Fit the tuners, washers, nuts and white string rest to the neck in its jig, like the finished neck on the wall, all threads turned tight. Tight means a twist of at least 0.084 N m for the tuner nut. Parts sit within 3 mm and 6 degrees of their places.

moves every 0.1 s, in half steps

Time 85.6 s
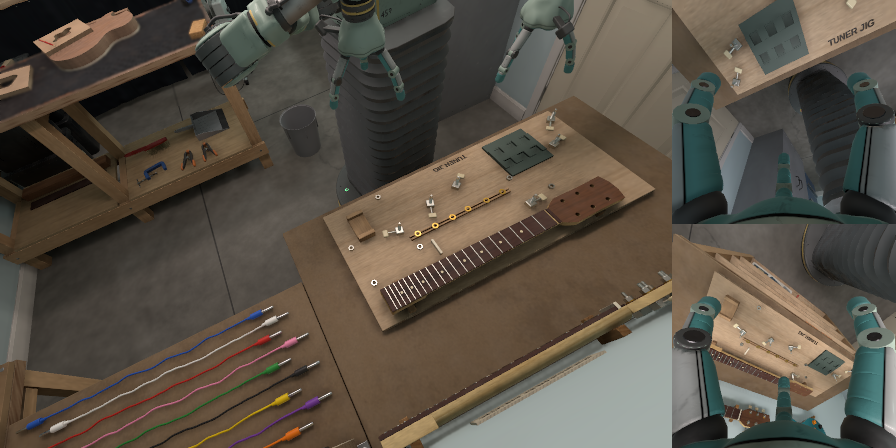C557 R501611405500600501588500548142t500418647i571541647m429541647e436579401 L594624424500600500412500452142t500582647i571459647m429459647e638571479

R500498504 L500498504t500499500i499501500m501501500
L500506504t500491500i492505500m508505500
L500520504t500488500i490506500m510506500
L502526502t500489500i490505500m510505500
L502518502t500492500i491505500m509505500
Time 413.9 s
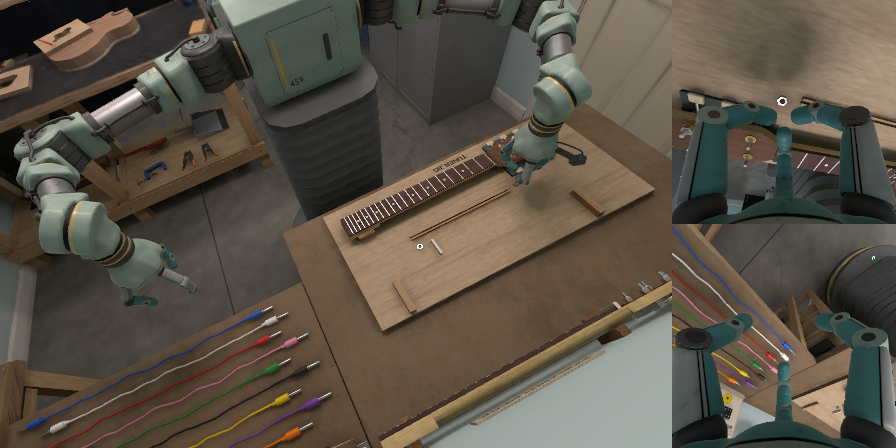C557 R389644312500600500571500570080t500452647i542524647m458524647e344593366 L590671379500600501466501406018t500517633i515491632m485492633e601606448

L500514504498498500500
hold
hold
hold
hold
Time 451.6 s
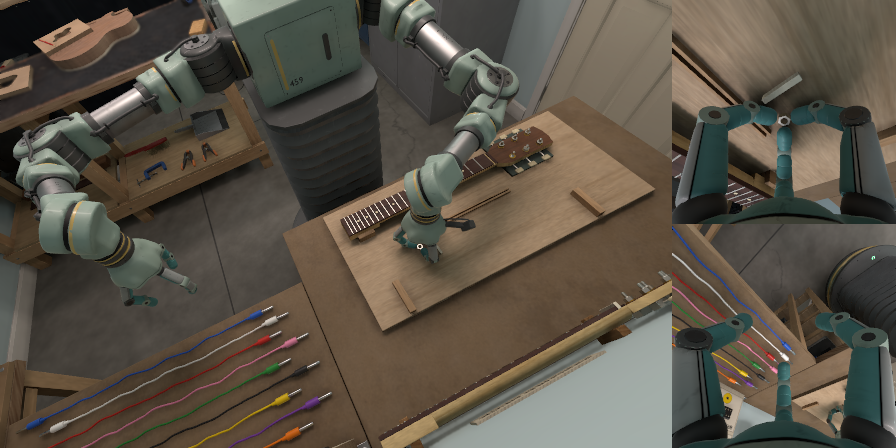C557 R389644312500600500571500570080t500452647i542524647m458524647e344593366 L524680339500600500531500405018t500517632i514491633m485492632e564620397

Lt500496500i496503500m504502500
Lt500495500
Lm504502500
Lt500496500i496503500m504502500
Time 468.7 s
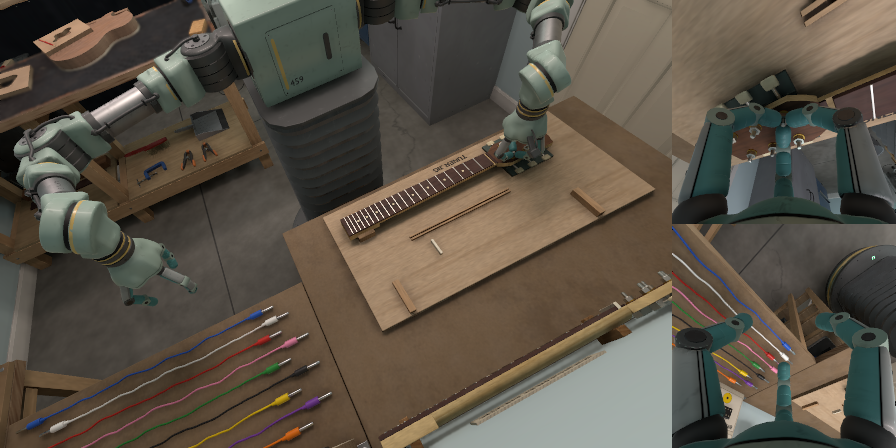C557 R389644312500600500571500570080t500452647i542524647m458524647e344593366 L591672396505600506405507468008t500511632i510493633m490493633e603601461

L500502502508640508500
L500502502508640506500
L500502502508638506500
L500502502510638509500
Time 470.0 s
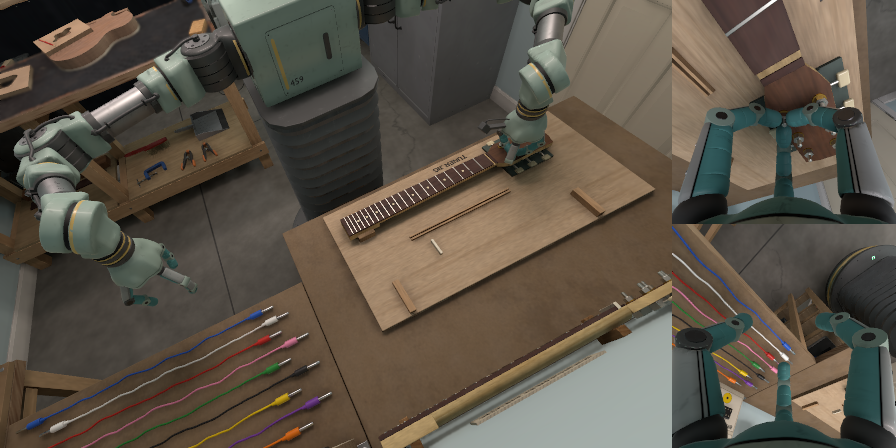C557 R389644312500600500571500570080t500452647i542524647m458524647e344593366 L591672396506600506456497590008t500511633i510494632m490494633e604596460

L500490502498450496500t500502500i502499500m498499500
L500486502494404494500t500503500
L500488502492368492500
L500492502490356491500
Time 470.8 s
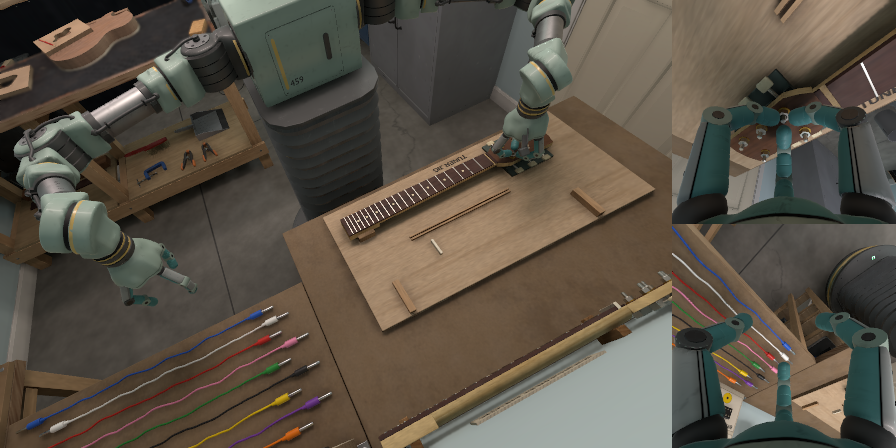C557 R389644312500600500571500570080t500452647i542524647m458524647e344593366 L591670396506600507405508471013t500514633i512493632m488493633e603600460

L500498502491352490500
L500498504491352490500
L500498504490352491500
L500498502490354491500
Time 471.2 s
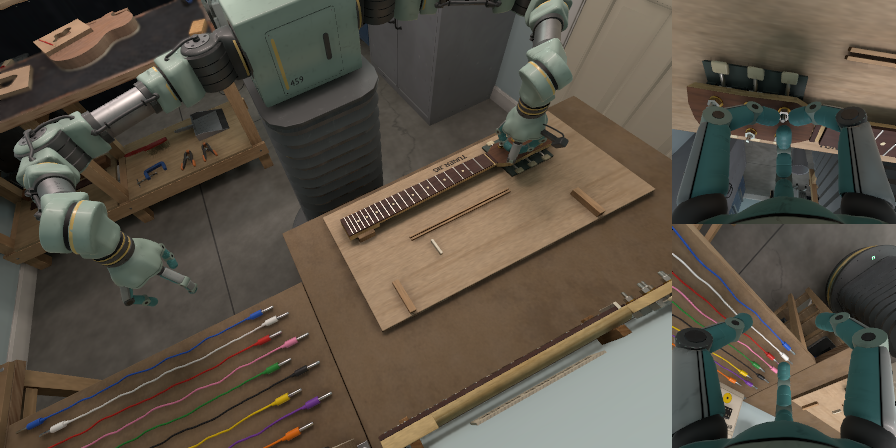C557 R389644312500600500571500570080t500452647i542524647m458524647e344593366 L591670396506600506461508408013t500514633i512493632m488493633e603604461

L500498502490354491500
L500498502493352490500
L498498502493352490500
L498498502493352490500e498516498
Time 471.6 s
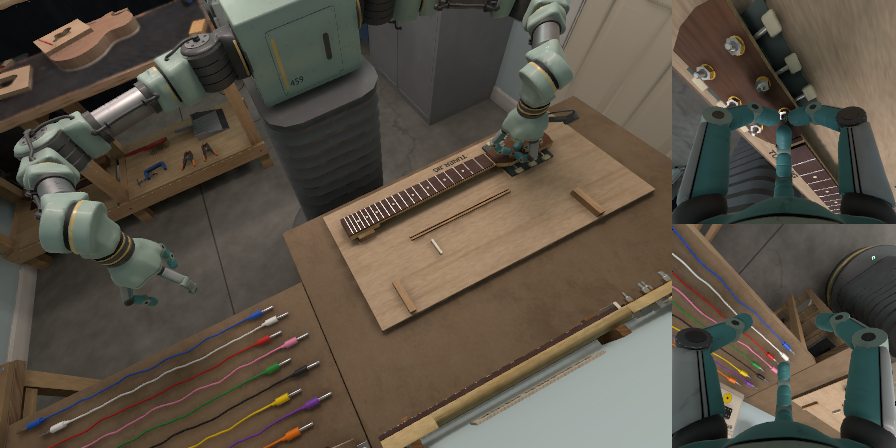C557 R389644312500600500571500570080t500452647i542524647m458524647e344593366 L591670396506600506546503411013t500514633i512493632m488493633e603607461

L500498502491352490500
L500498502490352491500
L500498502490352491500
L500498502492352492500
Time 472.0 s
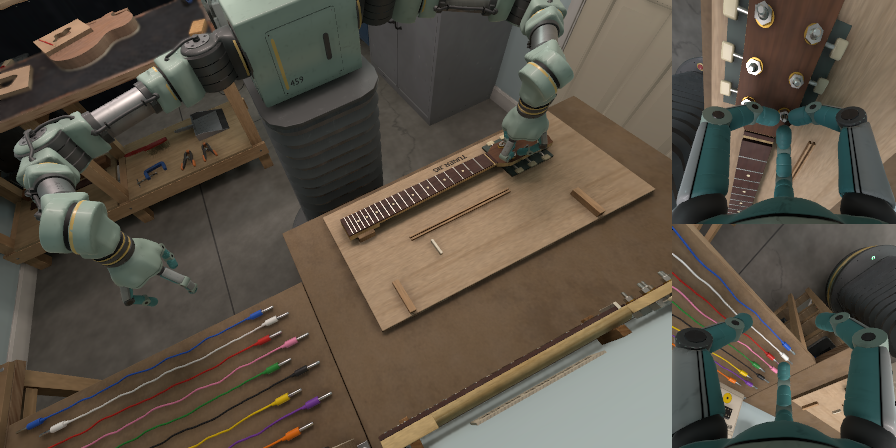C557 R389644312500600500571500570080t500452647i542524647m458524647e344593366 L591670396505600506597496478013t500514633i512493632m488493633e602610462

L500498502493354490500
L500498502493354490500
L498502502491354490500
L500504502490360491500
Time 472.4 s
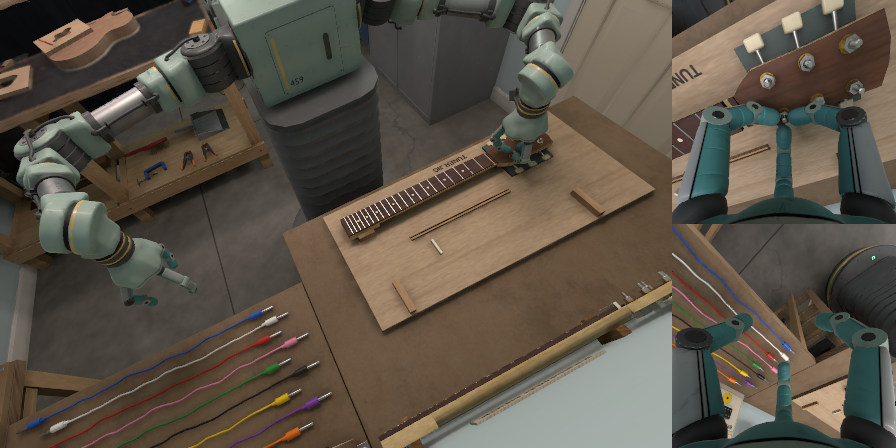C557 R389644312500600500571500570080t500452647i542524647m458524647e344593366 L591670396506600506580491560013t500514633i512493632m488493633e602615462

L500508502494400494500
L500510502t500496500i497502500m504502500
Lt500495500i496502500m505503500
L500504502500496500500t500495500i496502500
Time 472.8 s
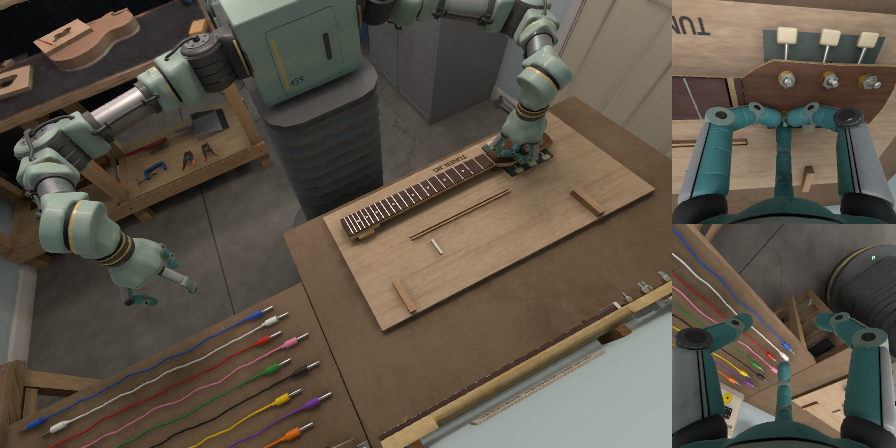C557 R389644312500600500571500570080t500452647i542524647m458524647e344593366 L591672396506600507556491583008t500512633i510494632m490494633e601618462

Lt500500499i496502500m500500499
Lt500498498i499501499m503502498
L500502502500502500500t500496496i495503496m506504495
L500502502500510500500t500495497m506504496
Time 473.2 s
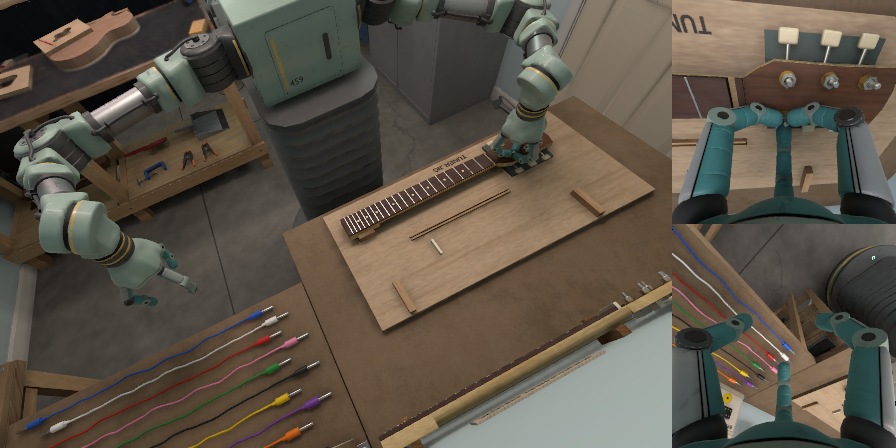C557 R389644312500600500571500570080t500452647i542524647m458524647e344593366 L591672396506600507555491583008t500512633i509495632m490494633e601618461

L500500502502550502500
L500500502506596506500m507504496
L500500502508632508500t500494497i494503496
L500502502509646510500t500493496i493503495m508505495
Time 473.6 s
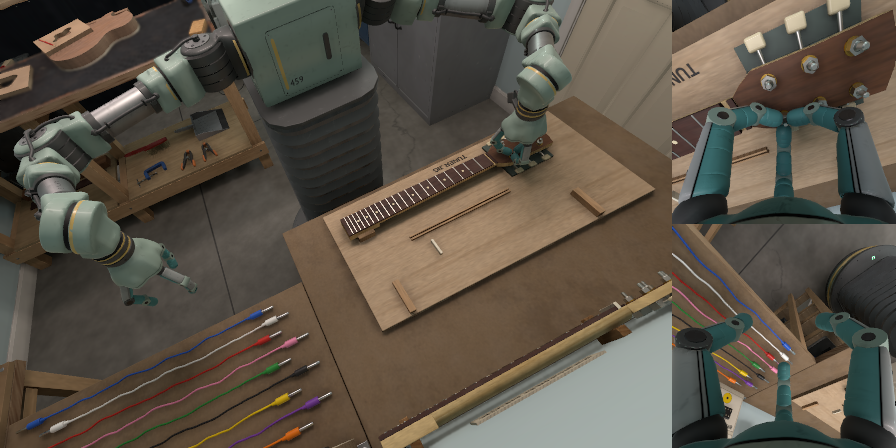C557 R389644312500600500571500570080t500452647i542524647m458524647e344593366 L591672396506600506590492543008t500512633i510495633m490494633e601616461

L500502502509650510500
L500502502509650510500i491504494m509506494
L500502502509650510500t500492495i491505493m510506493
L500502502509650510500
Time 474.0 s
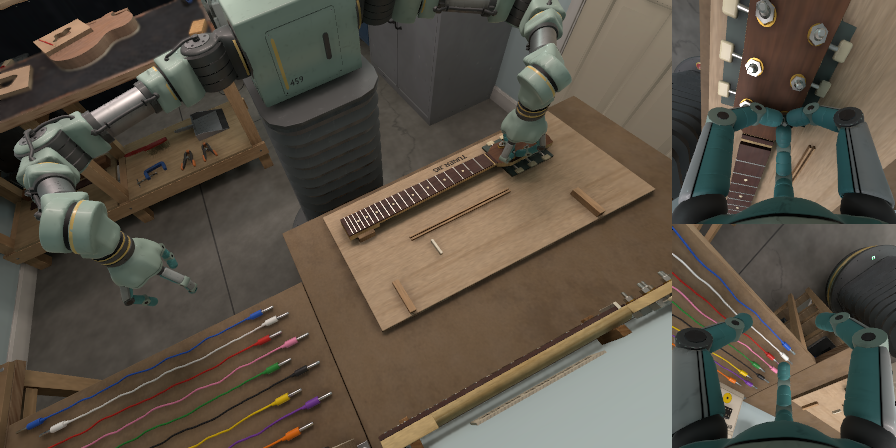C557 R389644312500600500571500570080t500452647i542524647m458524647e344593366 L591672396506600507591497459008t500512633i510495633m490494633e602611461

L500502500509650510500
L498502500509650510500
L498502502509650510500
L498502502509650510500
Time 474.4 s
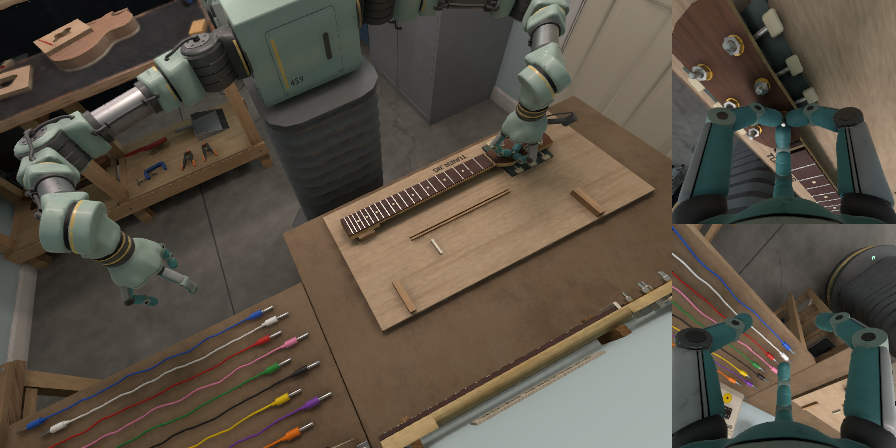C557 R389644312500600500571500570080t500452647i542524647m458524647e344593366 L592672396506600507527505404008t500512632i510494633m490493633e603607461

L498502502509650510500
L498502502511650511500
L498502502511650511500i490506492
L498502502511650511500
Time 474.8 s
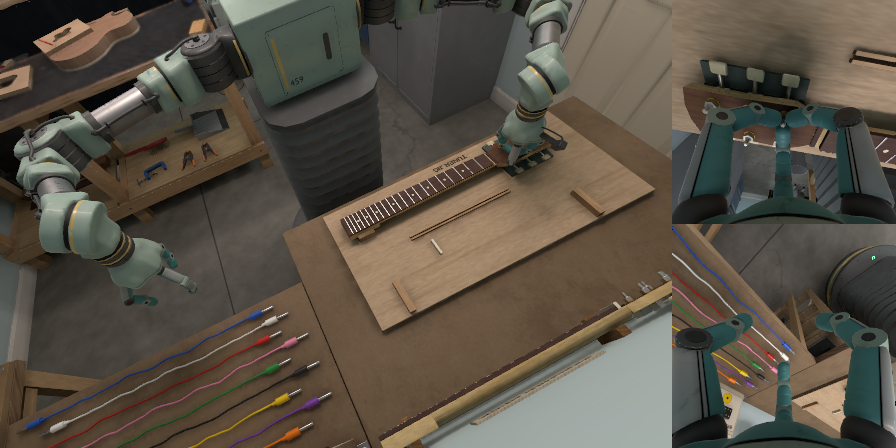C557 R389644312500600500571500570080t500452647i542524647m458524647e344593366 L591672396507599508444510418008t500511632i510494633m490493633e603604460

L498502502511650511500
L498502502511650511500
L498502502511650513500
L498502502511650513500t500494497i490507492
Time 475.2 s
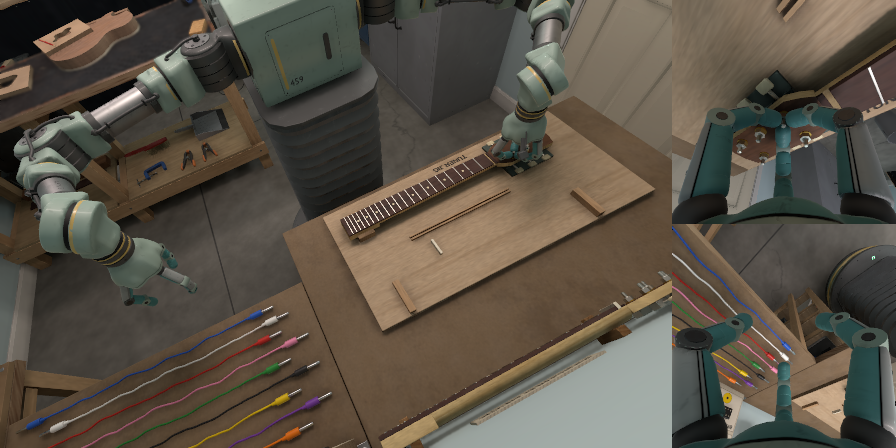C557 R389644312500600500571500570080t500452647i542524647m458524647e344593366 L591672396507599508401508490008t500511632i510494632m490493633e603600459

L500502502511650513500
L498502502511650513500
L498502502511650513500
L498502502511642511500
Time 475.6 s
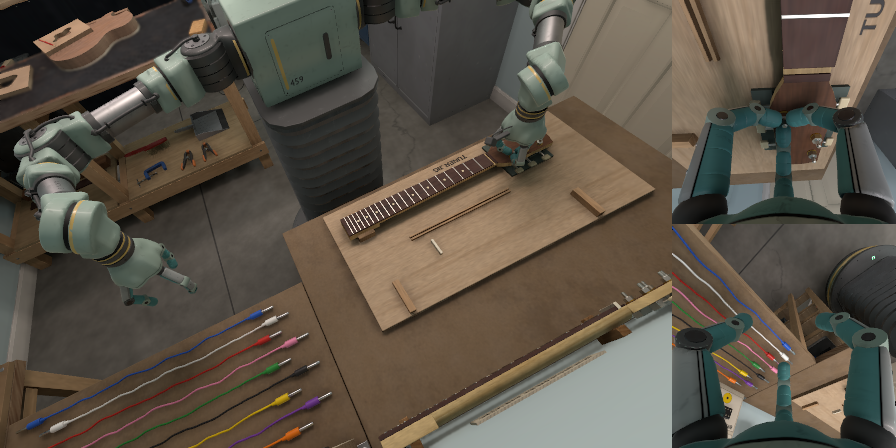C557 R389644312500600500571500570080t500452647i542524647m458524647e344593366 L591672396507599508428500570008t500512633i510494632m490494633e603597458

L498502502508600508500
L500502502504554504500
hold
hold
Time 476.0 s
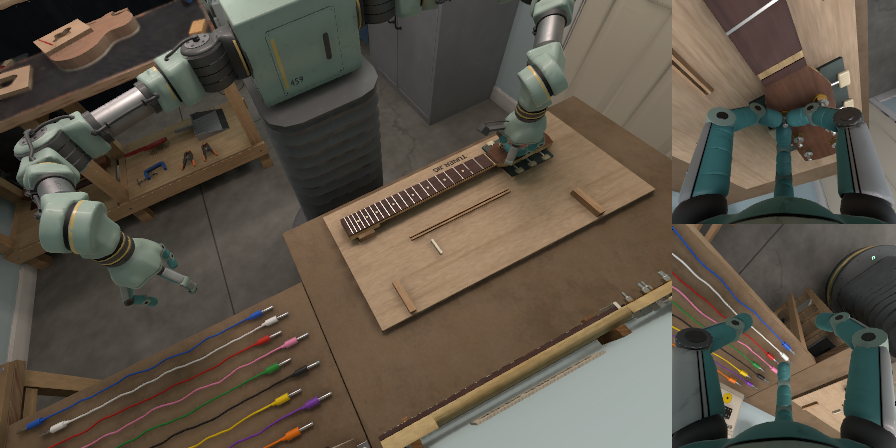C557 R389644312500600500571500570080t500452647i542524647m458524647e344593366 L591672396508599508455496589007t500512633i510494632m490494633e603596458

hold
L500498502t500495497i492505494m508505495
L500496502500494500500t500498499i497502498m503502498
L498490502496454496500t500501500i501500500m499500500
L498486504492406494500t500502500i502499500m498499500
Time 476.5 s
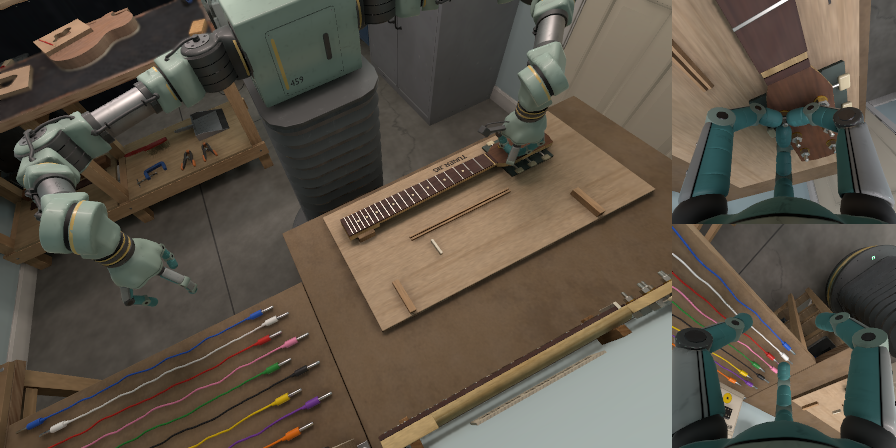C557 R389644312500600500571500570080t500452647i542524647m458524647e344593366 L591672396508599508444498583008t500512633i510495632m489494634e603596458

L498486504491370490500t500503500i503498500m497498500
L500490504491356490500
L500496502491354488500m499499499
L500498502489352487500
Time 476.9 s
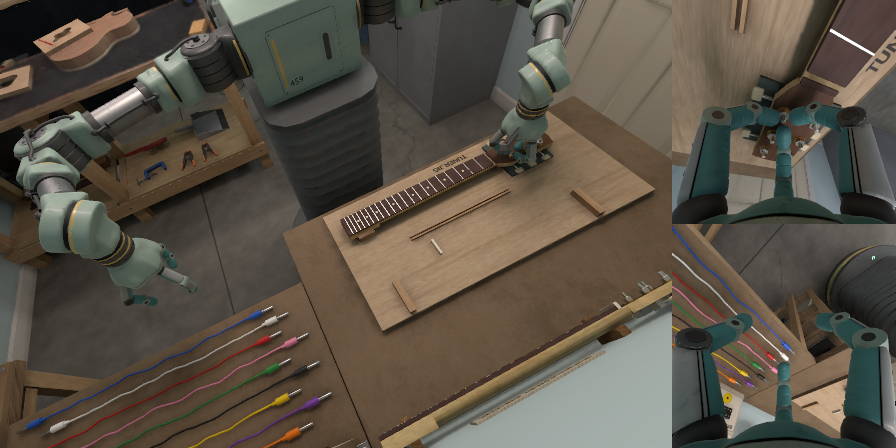C557 R389644312500600500571500570080t500452647i542524647m458524647e344593366 L591670396507599508401506514014t500515633i512493632m487492633e603598459

L500498502489352487500t500500499
L500498502489352487500
L500498502489354487500m500501500
L500498502489354487500
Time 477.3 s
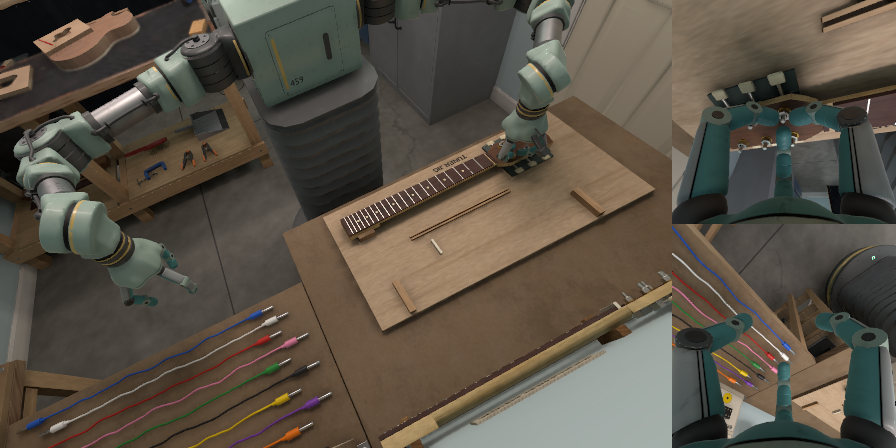C557 R389644312500600500571500570080t500452647i542524647m458524647e344593366 L591670396508599508426511434014t500515632i513493632m487493632e603601459

L500498502489354487500
L500498502489352487500
L500498502489352487500
L500498502489352487500
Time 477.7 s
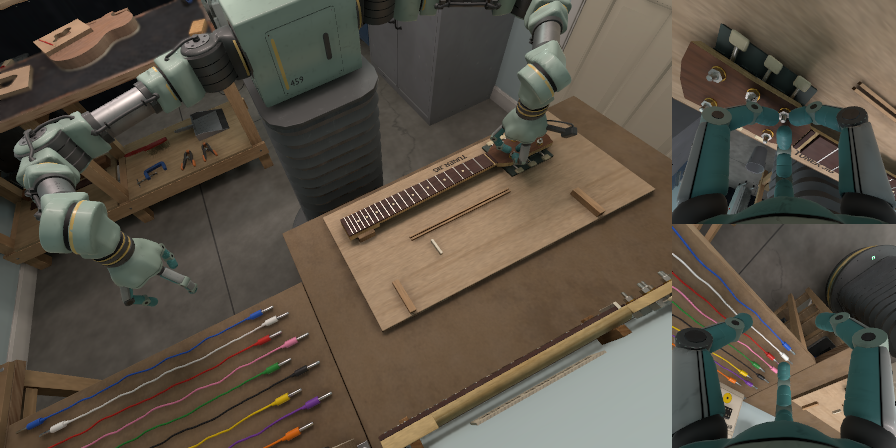C557 R389644312500600500571500570080t500452647i542524647m458524647e344593366 L591670396508599508504508400013t500515632i513493632m487493632e603605460

L500498502489352489500
L500498502489354489500
L498498502489354489500
L500498502489354487500
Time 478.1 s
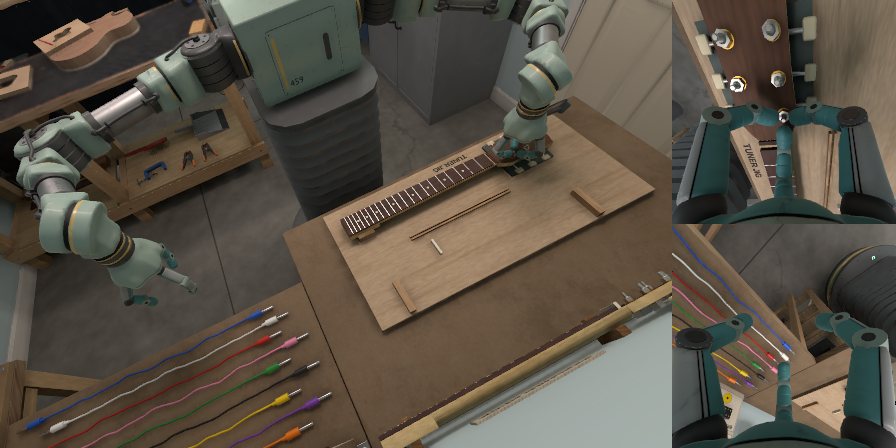C557 R389644312500600500571500570080t500452647i542524647m458524647e344593366 L591670396507599508579499438013t500515632i513493632m487493632e603609460

L498498502491352488500
L500498504491352488500
L500498502491352488500
L500498502489352487500
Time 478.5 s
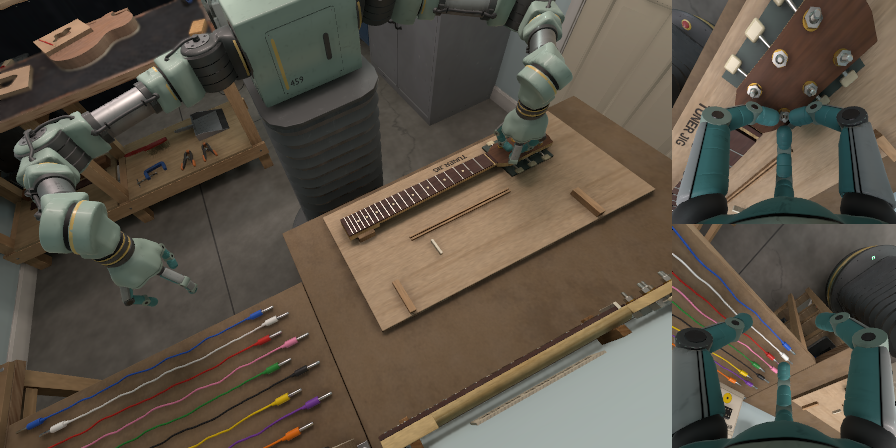C557 R389644312500600500571500570080t500452647i542524647m458524647e344593366 L591670396507599508597491521013t500515632i513493632m487493632e602613460

L500500502489352487500
L500504502489362489500
L500510502492402492500e494520494
L500516502496448496500t500496500i497502500m504502500e498508498
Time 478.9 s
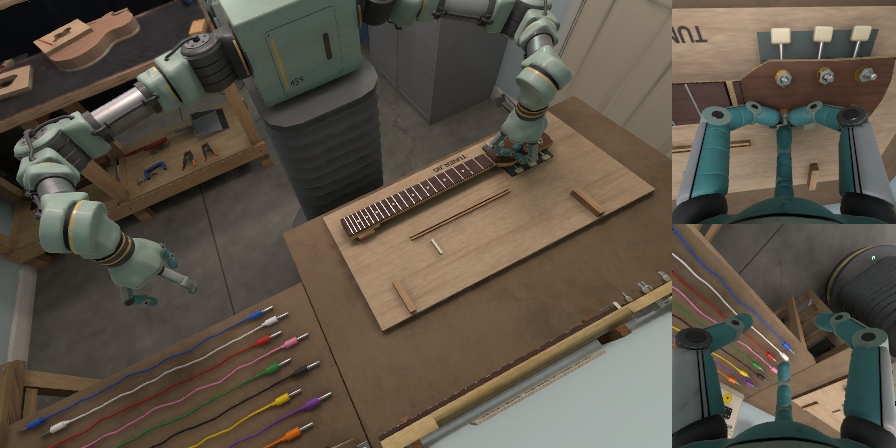C557 R389644312500600500571500570080t500452647i542524647m458524647e344593366 L591672396507599508558489581013t500515632i513493632m487493632e601618461

Lt500495500i496502500
Li496502500m504502500
Lt500501500i496502500m499500500
Lt500497498i496503497m505503496
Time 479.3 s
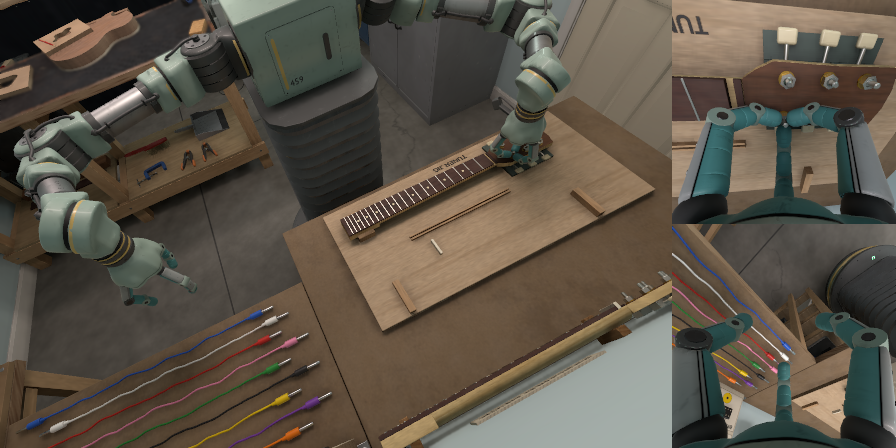C557 R389644312500600500571500570080t500452647i542524647m458524647e344593366 L591672396507599508555489583009t500513633i510494633m489494633e601617461

hold
L500502502500508500500
L500502502504548504500
L500502502508596508500
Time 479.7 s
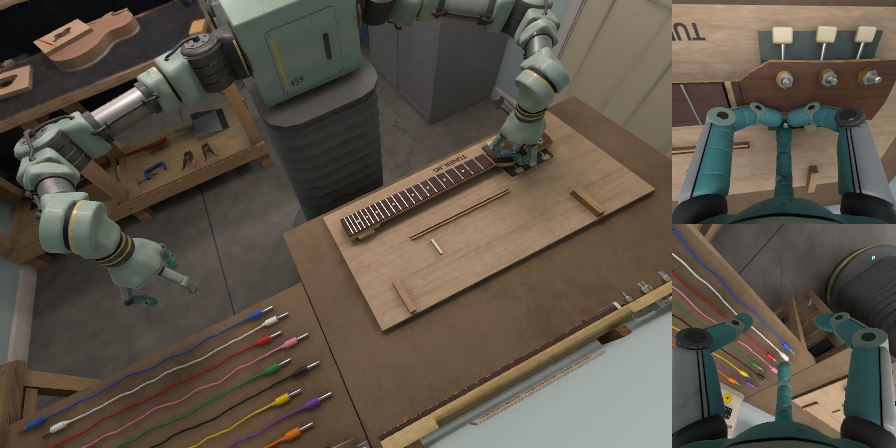C557 R389644312500600500571500570080t500452647i542524647m458524647e344593366 L591672396508599508565489575008t500513632i510495633m490494632e601617461

L500502502509632510500
L500502502509646512500
L500502502511648513500
L500502502511650513500
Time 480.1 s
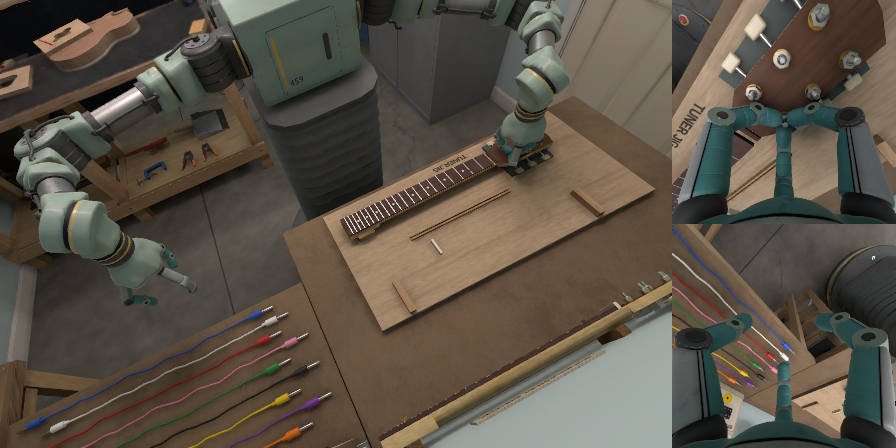C557 R389644312500600500571500570080t500452647i542524647m458524647e344593366 L591672396507599508600492502008t500513632i510495633m490494632e602613461

L500502502511650513500
L500502502511650513500m503503498
L500502502511650513500
L500502502511650513500i495502496m504504497
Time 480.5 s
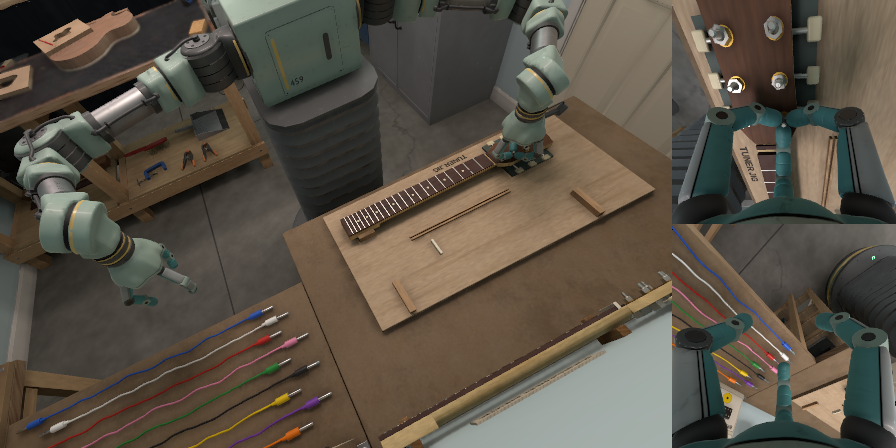C557 R389644312500600500571500570080t500452647i542524647m458524647e344593366 L591673396507599508566501425008t500512632i510494633m490494632e603608460

L498502502509650512500t500496498i494503495m504505497
L498502502509650512500
L498502502511650513500t500496498i492504494m506506496
L498502502511646513500
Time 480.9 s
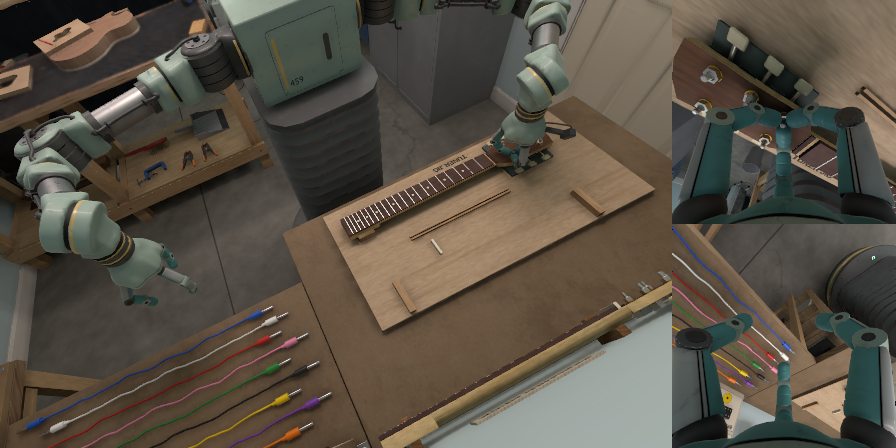C557 R389644312500600500571500570080t500452647i542524647m458524647e344593366 L592673396507599508486509401008t500512631i510494632m490494632e603605460

L498502502509630510500t500495497i491505493m508506494
L498502502508610508500
L498502502508594508500t500494497i490506492m509507493
L498502502508588506500t500493496i489507491m510508492
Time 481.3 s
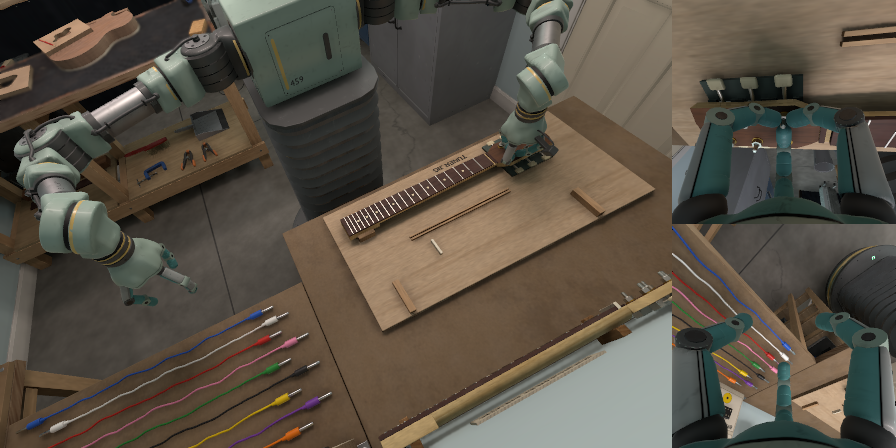C557 R389644312500600500571500570080t500452647i542524647m458524647e344593366 L592673396507599508430511430008t500512632i510494632m490494633e603602459

L498502502508588508500
L498502502506588508500t500492495i488508490m512508490
L498502502506588508500
L498502502506588506500t500491494i487509489m514508488
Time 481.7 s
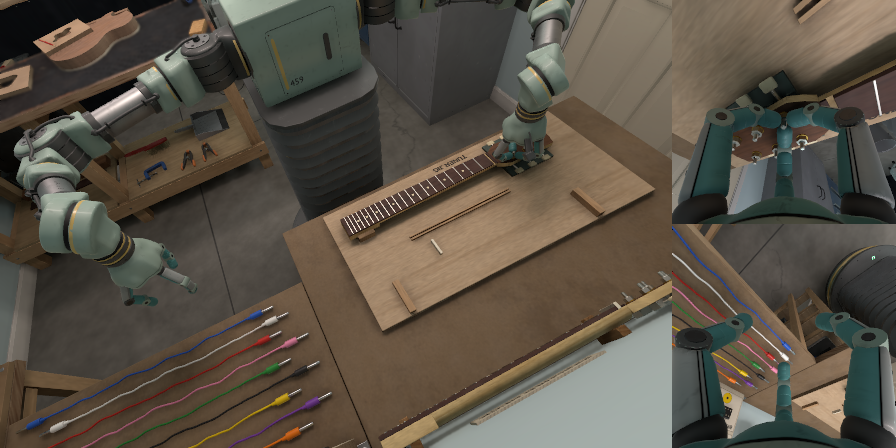C557 R389644312500600500571500570080t500452647i542524647m458524647e344593366 L592673396507599508404509473009t500512632i509493632m488494633e603600459

L498502504508588506500
L498502504508584506500t500490493i487511488m517508487
L498502504506560506500t500489493m518508486
L498502504502534504500t500489492i487514487m520507485
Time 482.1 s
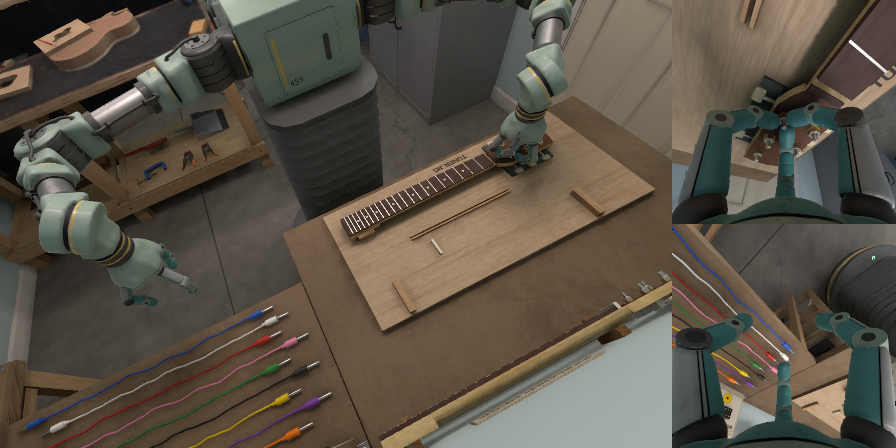C557 R389644312500600500571500570080t500452647i542524647m458524647e344593366 L591673396507599508401506514010t500512632i508491632m487496633e603599458

hold
Lt500488491i486515485m522507483
hold
L500502504502506500500t500487491i485517484m523506482
L500502504502524502500
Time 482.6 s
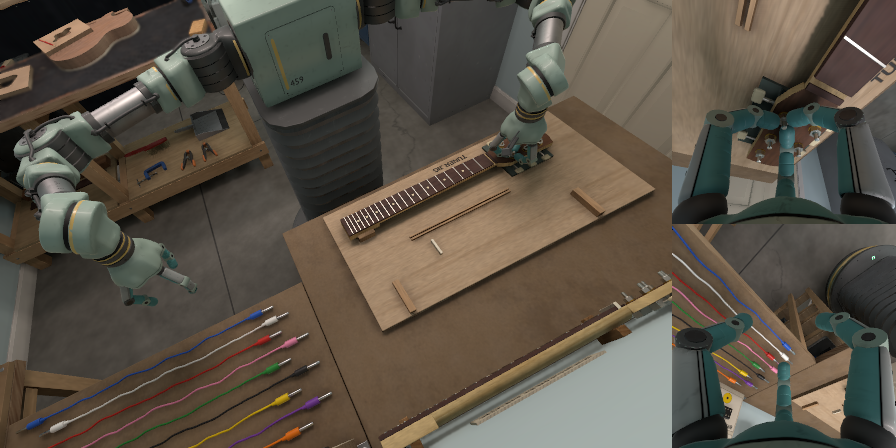C557 R389644312500600500571500570080t500452647i542524647m458524647e344593366 L591673396507599508402506517010t500512632i508491632m487497633e603598459

L500502504504544504500m524506481
L500502504504560504500
L500502504506562504500
L500502502504546504500i486518484m524505481
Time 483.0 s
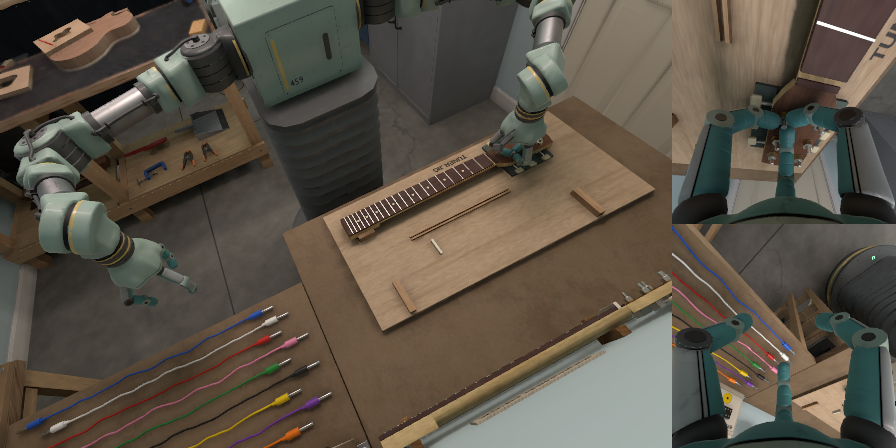C557 R389644312500600500571500570080t500452647i542524647m458524647e344593366 L591673396508599508410504544009t500512632i508491632m487497633e603597458

hold
hold
hold
L498504502500502500500
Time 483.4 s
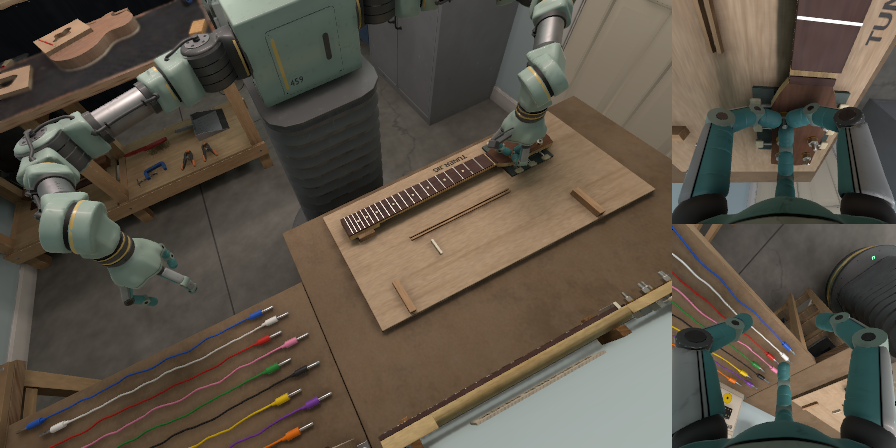C557 R389644312500600500571500570080t500452647i542524647m458524647e344593366 L592672396507599508415502553008t500512632i509493632m488496633e603597458

L498504504500506500500m524504482
L498504504502522502500
L498504502504542504500
L498504502506558504500
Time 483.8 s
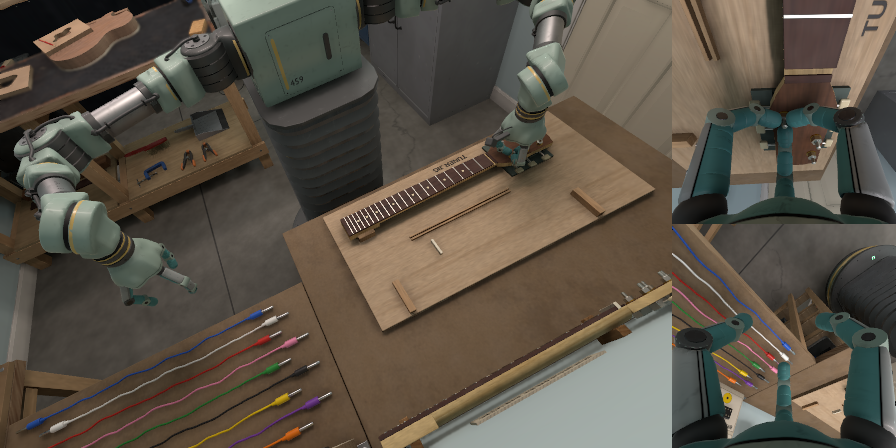C557 R389644312500600500571500570080t500452647i542524647m458524647e344593366 L591672396507599508423501564008t500512632i509493632m489495633e603597458

L498504502506562504500
L498504502504548504500
hold
hold
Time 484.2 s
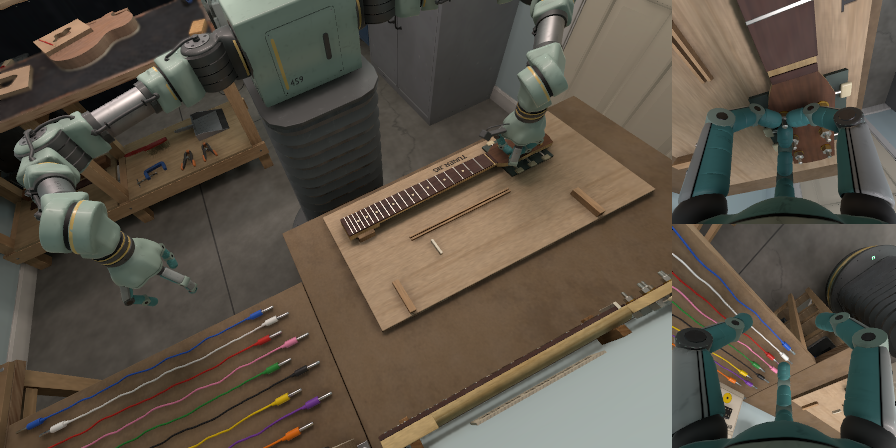C557 R389644312500600500571500570080t500452647i542524647m458524647e344593366 L591672396507599508440498580008t500512632i509493632m489495633e603596458

hold
hold
L498500502t500493495i492508493m512504492
L498496502t500499500i499500500m501500500
L498486504t500502500i501499500m499499500
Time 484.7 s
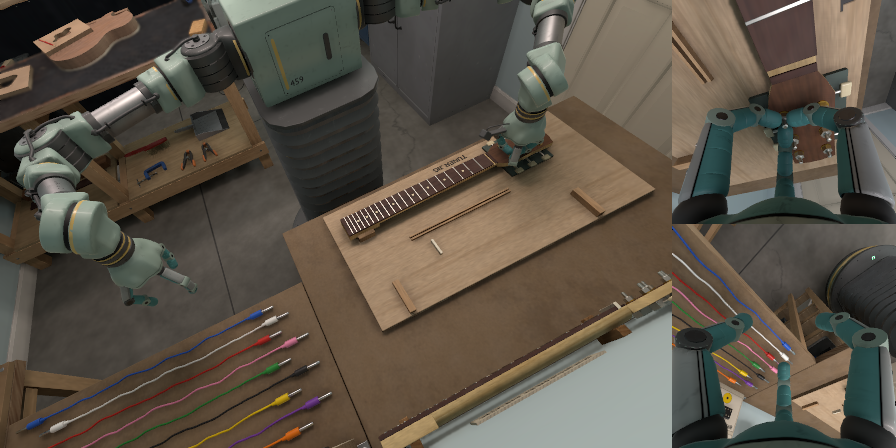C557 R389644312500600500571500570080t500452647i542524647m458524647e344593366 L591672396507599508441498581008t500512633i509493632m489495633e603596458

L500474504498504502500t500501500i501500500
L500466504490502507500t500502500i502499500m499499500
L500464502483498515500t500504500i504498500m497498500
L488470491485486513500t500508500i508496500m493495500
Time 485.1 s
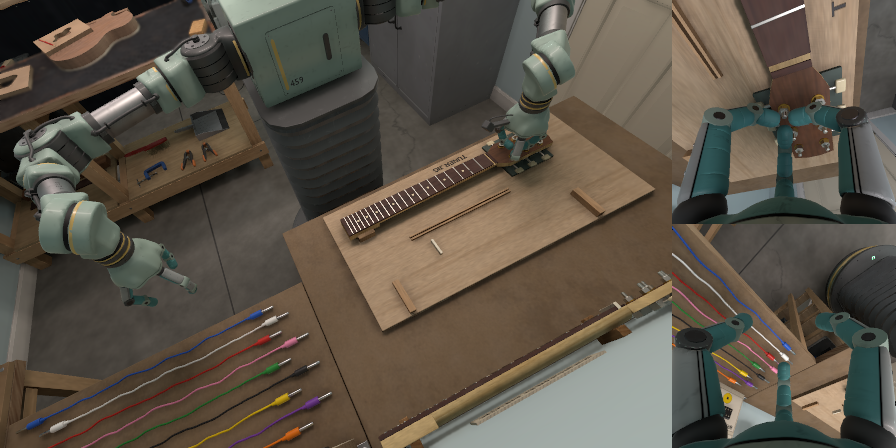C557 R389644312500600500571500570080t500452647i542524647m458524647e344593366 L591667396502600502441500581014t500515632i512492632m487494633e604594462

L475476477490470507500
L452486453496446502500
L433492434500424500500t500502500i503499501
L422498422500412500500
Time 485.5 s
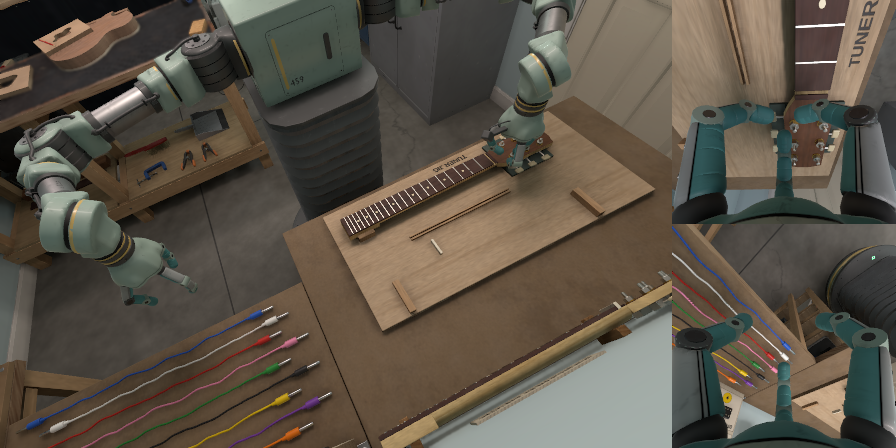C557 R389644312500600500571500570080t500452647i542524647m458524647e344593366 L583665388500600500418500557027t500521632i518489632m481490633e603595457

L418498420500406500500
L418500422500406500500
L418498422498404502500
L418498422498406502500
